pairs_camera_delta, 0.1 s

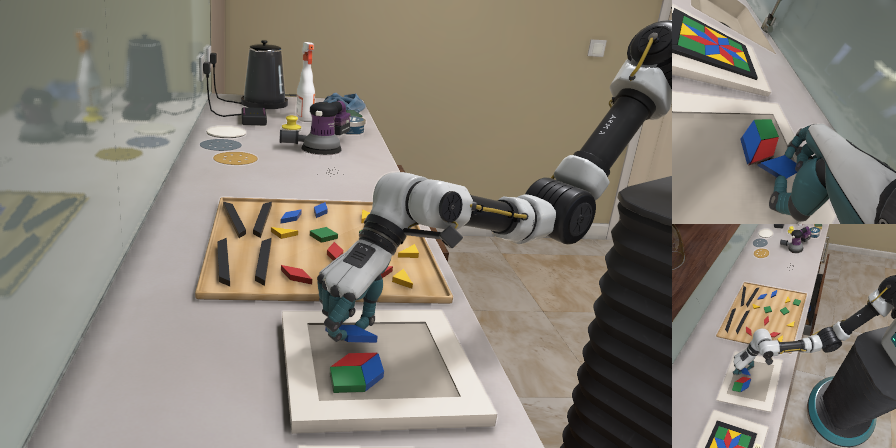R 18 164 935, -14 94 30, -64 14 -76, 15, tips 17 26 107, 18 67 108, 6 45 63, -10 43 56, -22 42 51. Base. Camera 548, 6 -92 -38

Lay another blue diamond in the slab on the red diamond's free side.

position x=+2 y=+6 z=-4 rotation rx=-0.2 ry=-0.6 rz=-0.4 grip=-15 thumb thumb_x=+0 thumb_y=+3 thumb_z=-2 index index_x=+0 index_y=-5 index_z=-2 middle middle_x=+0 middle_y=+0 middle_z=+0 ring ring_x=+0 ring_y=+0 ring_z=+0 little little_x=+0 little_y=+0 little_z=+0 | base forward=+0 left=+0 turn_left=+0.0
